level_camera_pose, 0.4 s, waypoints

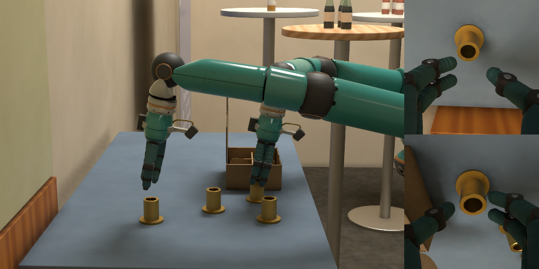R 129 449 1507, -20 98 1, -6 0 -100, 38, tips 0 -28 146, 12 27 147, -12 27 147. L -113 412 1362, -19 98 1, -5 0 -100, 34, tips 0 26 146, 12 -25 146, -12 -25 146. Base. Camera 510, 0 23 97, 100 0 0
R532612627480598501494500400038t500500500i500500500m500500500 L472603590481598501495500400034t500500500i500500500m500500500 B500500500

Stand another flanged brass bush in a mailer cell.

R532614627480598501494500400036t500502500i500498500m500498500
